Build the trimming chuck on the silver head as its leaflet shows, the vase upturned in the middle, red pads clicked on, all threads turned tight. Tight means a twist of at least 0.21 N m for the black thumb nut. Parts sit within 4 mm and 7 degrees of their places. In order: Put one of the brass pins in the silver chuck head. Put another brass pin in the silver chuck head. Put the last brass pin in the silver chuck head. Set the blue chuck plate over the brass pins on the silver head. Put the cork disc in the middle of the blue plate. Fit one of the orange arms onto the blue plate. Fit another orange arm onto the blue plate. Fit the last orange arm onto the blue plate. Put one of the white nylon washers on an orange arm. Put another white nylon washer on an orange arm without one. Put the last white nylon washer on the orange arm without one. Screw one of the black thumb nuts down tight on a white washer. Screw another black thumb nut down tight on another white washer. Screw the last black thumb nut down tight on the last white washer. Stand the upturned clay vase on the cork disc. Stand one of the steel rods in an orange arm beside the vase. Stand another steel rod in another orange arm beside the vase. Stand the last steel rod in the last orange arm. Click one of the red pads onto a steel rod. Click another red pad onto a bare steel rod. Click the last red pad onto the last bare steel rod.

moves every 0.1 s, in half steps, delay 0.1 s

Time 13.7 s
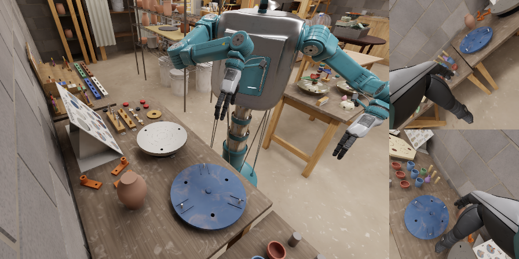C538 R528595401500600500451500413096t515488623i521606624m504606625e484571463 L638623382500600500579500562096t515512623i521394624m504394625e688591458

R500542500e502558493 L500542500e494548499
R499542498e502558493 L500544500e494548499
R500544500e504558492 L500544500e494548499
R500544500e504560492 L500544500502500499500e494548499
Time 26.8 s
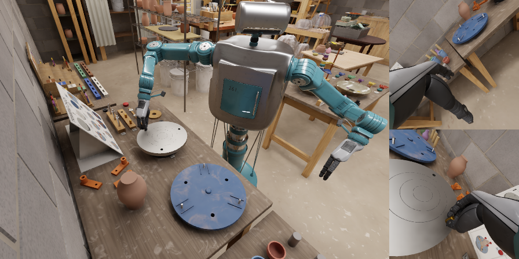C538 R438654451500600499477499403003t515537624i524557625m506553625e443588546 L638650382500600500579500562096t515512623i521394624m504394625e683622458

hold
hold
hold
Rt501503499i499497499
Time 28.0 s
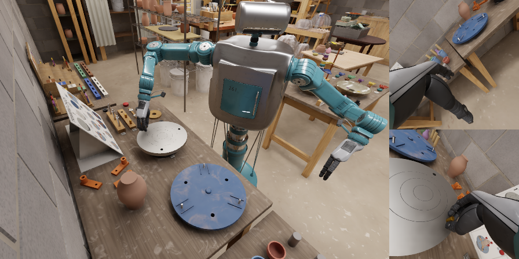C538 R438655451500600499477500403021t515529624i524565625m506565625e443588545 L638650382500600500579500562096t515512623i521394624m504394625e683622458

hold
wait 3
R500494500t500494500i500506500m501505500
R500486503t500493500i500507500m501507500
R495474507
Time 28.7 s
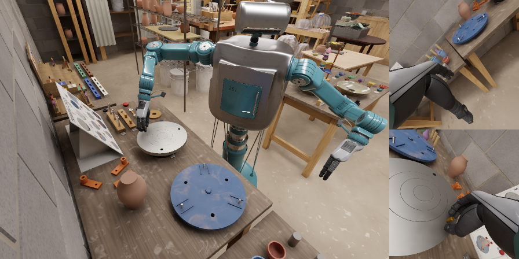C538 R438654451500600499477500403029t515525624i524569625m506569625e443588546 L637650382500600500579500562096t515512623i521394624m504394625e683622458

R490466513m500503500
R475468527
R459476545
R443492563503500500500
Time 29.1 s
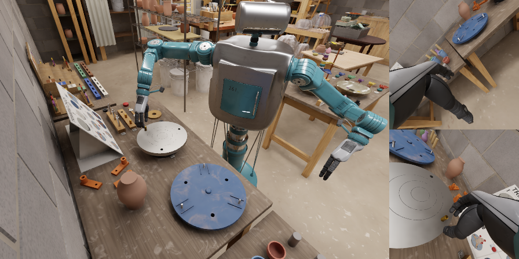C538 R434648456500600499477499403037t515521624i524573625m507573625e445584551 L638650382500600500579500562096t515512623i521394624m504394625e683622458

R434504575
R429512581
R427516582e518484536
R427516582e516494530
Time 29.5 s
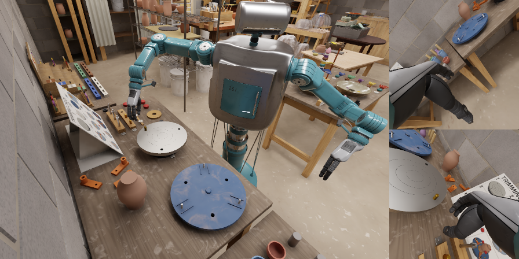C538 R420649472500600501477501403037t515521624i524573625m507573625e449578560 L638650382500600500579500562096t515512623i521394624m504394625e683622458

R426514581e514492522
R429516581e508496514
R434518578
R443518563 L500500500
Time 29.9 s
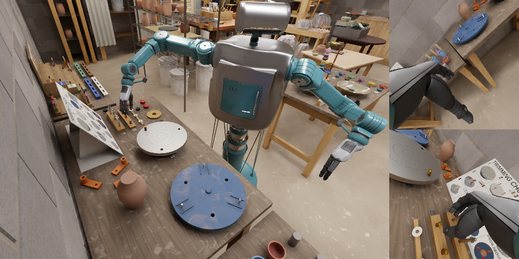C538 R405652489500600500477500403037t515521624i524573625m507573625e451578563 L638650382500600500579500562096t515512623i521394624m504394625e683622458

R457520549
R475516527
R489510511
R495508504
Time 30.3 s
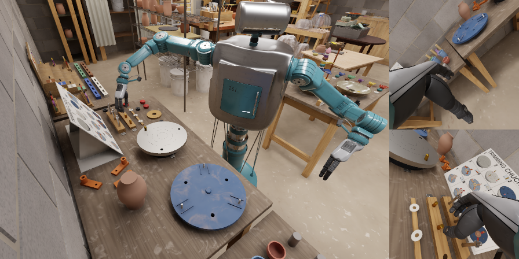C538 R397655497500600500477500403037t515521624i524573625m507573625e451579562 L638650383500600500579500562096t515512623i521394624m504394625e683622458

R498506504
hold
hold
hold
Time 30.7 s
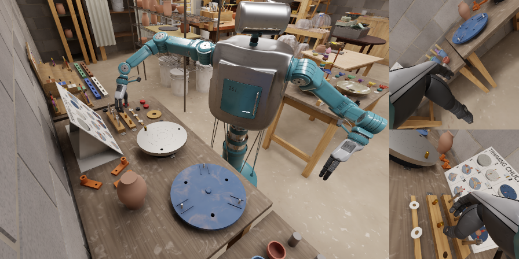C538 R397656498500600501477501403037t515521624i524573625m507573625e451579562 L638650383500600500579500562096t515512623i521394624m504394625e683622458

R500508500t500503500i500497500m500497500
R501518502t500505500i500495500m500495500
R502530503t500505500i500495500
R502536503t500504500i500494500m500495500
R501540502t500504500i500494500m500495500
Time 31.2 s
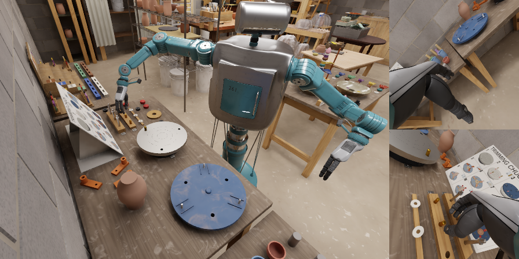C538 R397661499500600501477501403028t515525624i524568626m507569625e450580561 L638650383500600500579500562096t515512623i521394624m504394625e683622458

R502538499i500494500m500495500
R500528500498500501500t500504500i500494500m500495500
R501518502t500504500i500494500m500495500
R500508500t500504500i500494500m500495500
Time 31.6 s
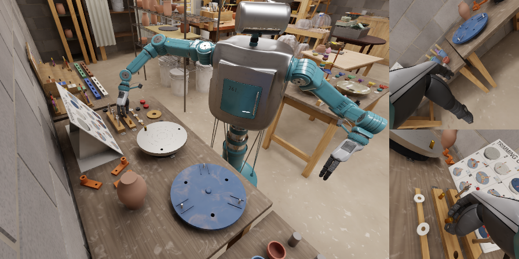C538 R397668499500600500477500403017t515529624i524561626m507562625e449582559 L638650382500600500579500562096t515512623i521394624m504394625e683622458

Rt500504500i500494500m500495500
Rt500504500i500494500m500495500
Rt500504500i499494499m500495500
Rt500504500m500495500
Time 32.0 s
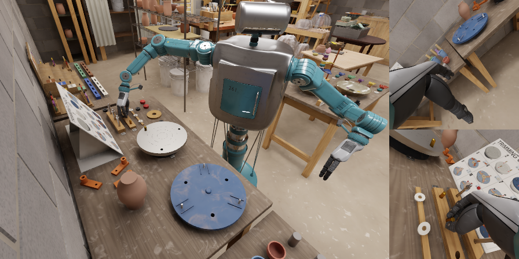C538 R397668499500600500477500403006t515534624i525554626m507557625e449582559 L638650383500600500579500562096t515512623i521394624m504394625e683622458

Rt500502499i499498499m500499499
Rt501507498i499497499m499498498
Rt501511496i499495498m499496497
hold
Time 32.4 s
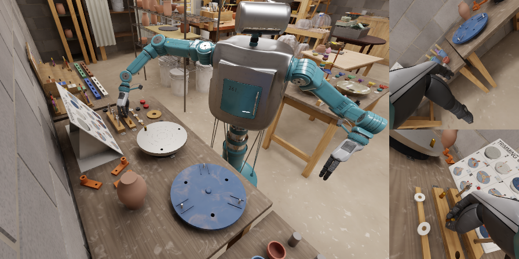C538 R397668499500600500477500403004t515535624i524553626m506555625e449582559 L638650383500600500579500562096t515512623i521394624m504394625e683622458

R500492500t501510497i498494498m500495498
R500482500
R502464499
R505446493
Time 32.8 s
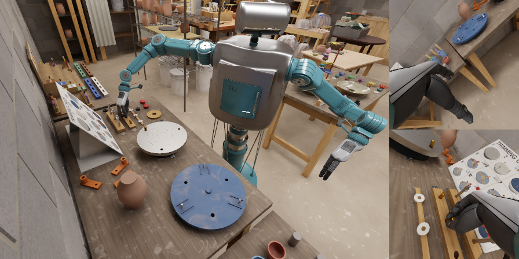C538 R398666499500600500477500403002t515536624i524552626m506555625e449581560 L638650383500600500579500562096t515512623i521394624m504394625e683622458

R515434483
R527432466
R542442447
R555456431
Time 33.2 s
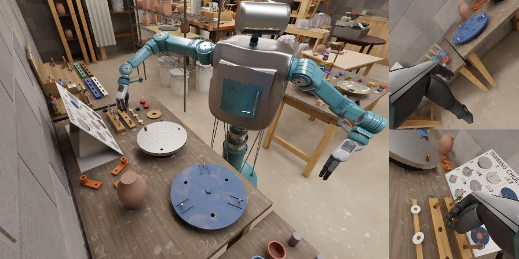C538 R402652493499600500477500403002t515536624i524552626m506555625e452577564 L638650383500600500579500562096t515512623i521394624m504394625e683622458

R565466421
R568470416
R570472414
R568472416
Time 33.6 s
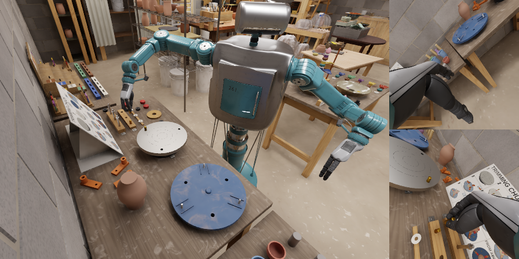C538 R415645477499600500477500403002t515536624i524552626m506555625e450577561 L638650383500600500579500562096t515512623i521394624m504394625e683622458

R569476413
R569480413499500498500
R570488414
R570496414
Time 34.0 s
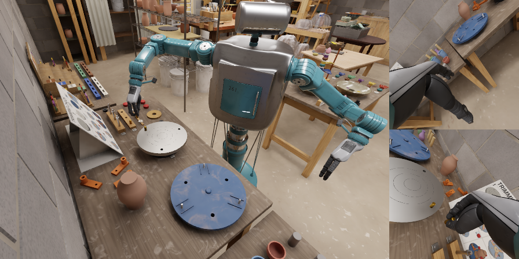C538 R430641459500600500477500403002t515536624i524552626m506555625e445583551 L638650383500600500579500562096t515512623i521394624m504394625e683622458

R570504412e475532420
R570510412
R572512413
R573514415
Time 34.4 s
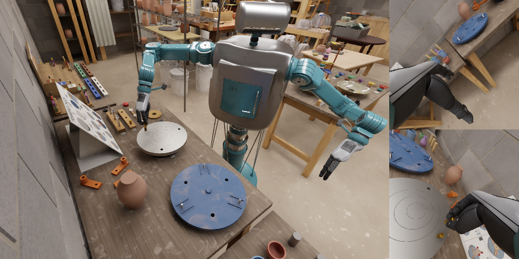C538 R445642440500600500477500403002t515536624i524552626m506555625e441590533 L638650383500600500579500562096t515512623i521394624m504394625e683622458

R570514414t500509497i499495498
R565516418
R555518431
R543518448
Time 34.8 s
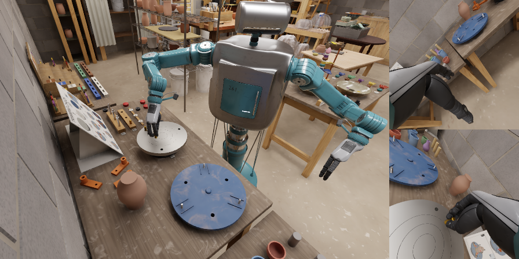C538 R459645422500600500477500403002t514536624i524551625m506555625e441598514 L638650382500600500579500562096t515512623i521394624m504394625e683622458

R525516470e507508464
R512510486
R503506495
R503504498
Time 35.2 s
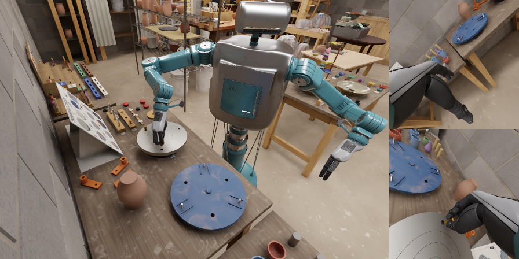C538 R464648416500600500477500403002t514536624i524551625m506555625e443599509 L638650383500600500579500562096t515512623i521394624m504394625e683622458

R502502499
hold
hold
R500502500
R500504500i499496499m500494497
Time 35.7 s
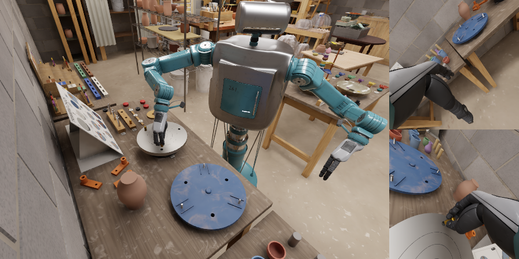C538 R464648416500600500477500403002t514536624i524551625m506555625e443599509 L638650383500600500579500562096t515512623i521394624m504394625e683622458

R499506498
R500510497502500499500
R500512497
R499510498
